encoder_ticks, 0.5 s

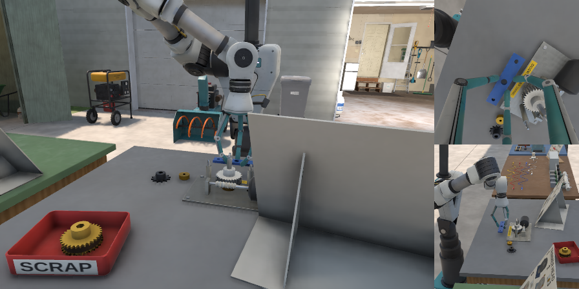R joints 130 12 -113 137 103 -57 105, 359 63 52, 0 0 -100, 99 16 0, 35, tips 0 -26 200, 19 13 199, -19 13 199. Torso joints 247. Base. Camera 1068 274 340, -89 -34 -31, -37 93 3
3532,2183,758,3603,3222,1397,3246,35,0,-26,200,19,13,199,-19,13,199,247,0,0,2048

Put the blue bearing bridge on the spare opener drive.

3564,2221,846,3437,3389,1262,3048,21,0,-19,199,18,7,198,-18,8,198,247,0,0,2048
